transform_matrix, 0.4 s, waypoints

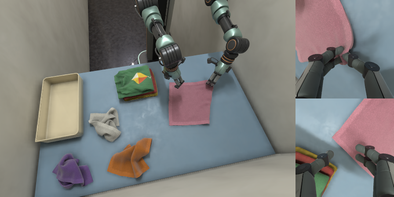R 573 -93 109, -4 22 -97, 83 54 9, 45, tips 0 -32 146, 12 30 147, -12 31 147. L 597 135 52, 25 -26 -93, -66 66 -36, 0, tips 0 3 145, 12 -9 148, -12 -10 146. Base. Camera 927 -302 760, -39 8 -92, 20 98 0
right matrix: -0.549 0.835 -0.042 0.573 0.810 0.544 0.221 -0.093 0.208 0.087 -0.974 0.109; gripper: 0.045; thumb: 0.000 -0.032 0.146; index: 0.012 0.030 0.147; middle: -0.012 0.031 0.147
left matrix: -0.707 -0.661 0.253 0.597 -0.707 0.657 -0.260 0.135 0.006 -0.363 -0.932 0.052; gripper: 0.000; thumb: 0.000 0.003 0.145; index: 0.012 -0.009 0.148; middle: -0.012 -0.010 0.146
base: 0.000 0.000 0.000

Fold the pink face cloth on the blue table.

right matrix: -0.549 0.835 -0.043 0.574 0.810 0.544 0.221 -0.093 0.208 0.086 -0.974 0.108; gripper: 0.046; thumb: 0.000 -0.032 0.145; index: 0.012 0.031 0.147
left matrix: -0.706 -0.661 0.253 0.612 -0.708 0.656 -0.260 0.128 0.006 -0.363 -0.932 0.051; thumb: 0.000 -0.025 0.125; index: 0.012 0.018 0.133; middle: -0.012 0.012 0.135
base: -0.015 0.009 -0.003
